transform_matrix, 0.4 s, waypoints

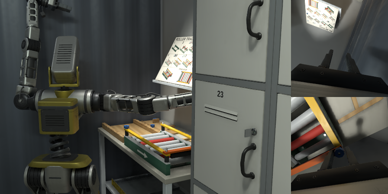R -151 -730 118, 0 0 -100, 26 -97 0, 38. L 312 44 757, 40 -87 -28, 88 45 -13, 41. Camera -1574 -544 551, 98 8 -16, 7 -100 -1
right matrix: 0.965 0.261 -0.001 -0.151 0.261 -0.965 -0.002 -0.730 -0.001 0.002 -1.000 0.118; gripper: 0.038
left matrix: -0.240 0.883 0.404 0.312 0.199 0.452 -0.870 0.044 -0.950 -0.129 -0.284 0.757; gripper: 0.041

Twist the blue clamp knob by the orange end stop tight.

right matrix: 0.949 0.314 0.000 -0.151 0.314 -0.949 -0.002 -0.730 0.000 0.002 -1.000 0.119
left matrix: -0.241 0.882 0.405 0.312 0.198 0.453 -0.869 0.044 -0.950 -0.129 -0.284 0.757
